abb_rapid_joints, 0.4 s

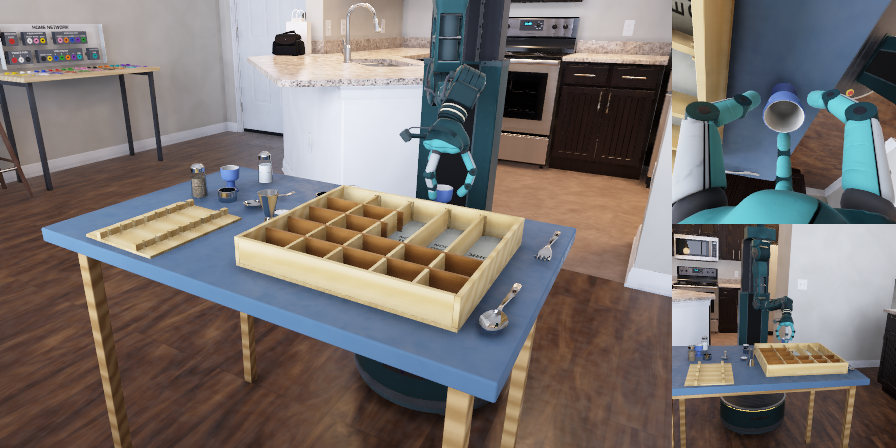R joints -29 -4 111 -26 -76 -140, 388 115 59, 0 0 -100, -98 21 0, 64, tips 0 -40 152, 35 20 153, -35 20 152. Torso joints 695. Base. Camera 1506 458 415, -81 -45 -36, -49 87 1
MoveAbsJ [-28.5,-3.9,110.9,-25.6,-76.3,-140.0], vmax, fine, tool0;
g_MoveTo 63.6;
Set_thumb [0.0,-40.1,152.3];
Set_index [34.6,20.0,152.6];
Set_middle [-34.9,20.2,152.2];
Set_torso [695.4];
Set_base [0.0,0.0,0.0];

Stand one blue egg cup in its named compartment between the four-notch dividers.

g_MoveTo 48.5;
Set_thumb [0.0,-31.7,152.3];
Set_index [27.0,15.2,152.6];
Set_middle [-28.8,16.9,152.2];
Set_base [0.1,0.0,0.0];
